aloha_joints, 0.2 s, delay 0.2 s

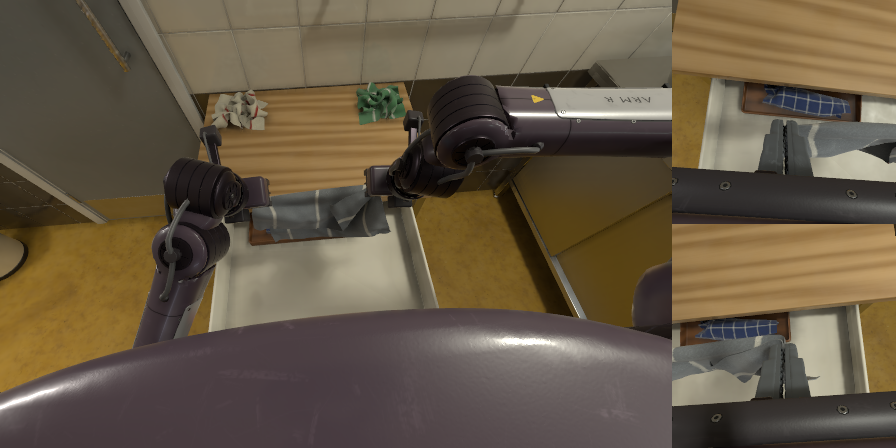R joints 94 51 -98 133 -74 -31 170, 441 -137 322, 50 9 -86, 0 -99 -10, 2. L joints -2 14 -24 135 8 -100 21, 442 127 319, 49 -5 -87, 0 -100 5, 2. Torso joints 769. Base. Camera 119 -8 786, 47 -5 -88, -11 -99 0
[-0.027, 0.246, -0.413, 2.353, 0.145, -1.741, 0.360, 0.02, 1.633, 0.899, -1.711, 2.321, -1.283, -0.536, 2.960, 0.02, 0.769, 0.000, 0.000, 0.000]

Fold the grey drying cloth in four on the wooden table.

[-0.026, 0.247, -0.414, 2.354, 0.144, -1.744, 0.362, 0.03, 1.634, 0.895, -1.709, 2.321, -1.288, -0.534, 2.965, 0.03, 0.768, 0.000, 0.000, 0.000]
